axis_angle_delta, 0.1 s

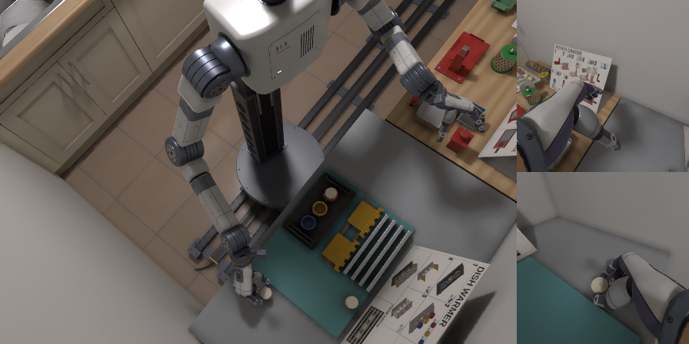R 516 -442 33, 52 28 -81, 49 -87 1, 19, tips 15 22 124, 15 69 125, 7 43 72, -10 40 64, -21 39 58. L 535 287 260, 59 -20 -78, -45 -89 -11, 96, tips 15 12 123, 21 -106 124, 4 -106 125, -13 -107 122, -28 -104 102. Base. Camera 650 -416 1421, -32 14 -94, 61 79 -9

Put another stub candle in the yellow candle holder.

right position: 0.0 0.0 2.4; rotation: -0.43 -0.90 0.07 0.1; gripper: 0.4; thumb: 0.1 1.6 -0.4; index: 0.2 -1.7 -0.4; middle: 0.0 0.0 -0.3; ring: 0.0 0.0 -0.3; little: 0.1 0.0 -0.2
left position: 0.0 0.0 0.0
base: 0.0 0.0 0.0
